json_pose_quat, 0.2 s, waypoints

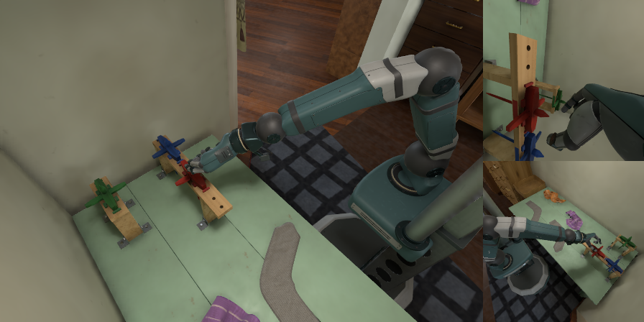R 431 574 259, 79 24 -57, -28 96 1, 32, tips 15 14 124, 15 80 126, 7 44 74. Base. Camera -32 755 854, 50 -37 -78, -59 -81 0
{"arm": {"position": [0.431, 0.574, 0.259], "rotation": [0.459, -0.124, 0.877, 0.072], "gripper": 0.032, "thumb": [0.015, 0.014, 0.124], "index": [0.015, 0.080, 0.126], "middle": [0.007, 0.044, 0.074]}, "base": [0.000, 0.000, 0.000]}

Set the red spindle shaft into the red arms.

{"arm": {"position": [0.403, 0.532, 0.278], "rotation": [0.459, -0.123, 0.877, 0.070], "gripper": 0.033, "middle": [0.006, 0.043, 0.073]}}
